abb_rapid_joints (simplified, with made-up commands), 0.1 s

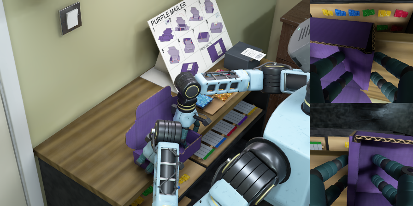R joints 63 18 -71 89 64 -98 -34, 468 -36 818, 0 0 -100, -14 99 0, 32, tips 18 -24 131, 19 24 131, -19 23 131, -19 -25 131. L joints 18 31 -29 128 31 -97 -41, 455 138 848, 43 -18 -88, -2 98 -20, 40, tips 18 24 131, 19 -32 130, -19 -22 131, -19 22 130. Torso joints 631. Base. Camera -275 907 1879, 54 -58 -61, -73 -69 1
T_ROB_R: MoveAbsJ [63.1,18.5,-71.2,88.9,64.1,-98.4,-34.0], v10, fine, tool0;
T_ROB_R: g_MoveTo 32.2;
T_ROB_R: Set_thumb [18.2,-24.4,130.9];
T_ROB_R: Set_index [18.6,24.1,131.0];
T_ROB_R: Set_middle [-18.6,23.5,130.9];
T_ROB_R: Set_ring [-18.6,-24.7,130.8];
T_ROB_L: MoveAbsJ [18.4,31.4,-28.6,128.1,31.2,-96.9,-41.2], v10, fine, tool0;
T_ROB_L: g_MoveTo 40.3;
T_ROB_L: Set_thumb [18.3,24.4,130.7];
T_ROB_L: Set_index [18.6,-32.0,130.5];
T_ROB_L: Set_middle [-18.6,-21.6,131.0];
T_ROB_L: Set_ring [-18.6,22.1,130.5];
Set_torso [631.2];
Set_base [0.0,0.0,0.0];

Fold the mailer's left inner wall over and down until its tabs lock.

T_ROB_R: MoveAbsJ [62.9,18.1,-72.0,88.3,63.3,-98.2,-34.1], v40, fine, tool0;
T_ROB_R: g_MoveTo 34.6;
T_ROB_R: Set_thumb [18.2,-23.8,131.0];
T_ROB_R: Set_index [18.6,26.7,133.0];
T_ROB_R: Set_middle [-18.6,28.6,132.0];
T_ROB_R: Set_ring [-18.6,-23.6,131.7];
T_ROB_L: MoveAbsJ [33.1,25.5,-34.5,111.9,41.7,-111.3,-40.8], v800, fine, tool0;
T_ROB_L: g_MoveTo 26.3;
T_ROB_L: Set_thumb [18.2,21.1,129.8];
T_ROB_L: Set_index [18.6,-21.1,129.5];
T_ROB_L: Set_middle [-18.6,-12.6,129.0];
T_ROB_L: Set_ring [-18.6,13.9,128.7];
